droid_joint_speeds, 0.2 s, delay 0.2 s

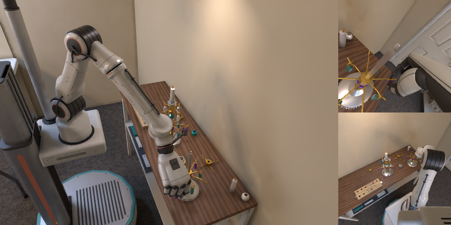R joints 44 21 118 -75 30 86, 419 -456 109, -6 -2 -100, 16 -99 1, 0, tips 28 50 177, 30 81 178, 8 57 91, -14 54 84, -30 54 77. Torso joints 506. Base. Camera 170 -952 945, 30 74 -60, 93 -36 3

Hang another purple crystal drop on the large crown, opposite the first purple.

[0.00, 0.01, -0.01, -0.01, 0.00, 0.01, 1.00, 0.000, 0.000, 0.000, 0.000, 0.000, 0.000, 0.000, 0.000, 0.000, 0.000, 0.000, 0.000, 0.000, 0.000, 0.000, 0.000, 0.000, 0.000, 0.00]
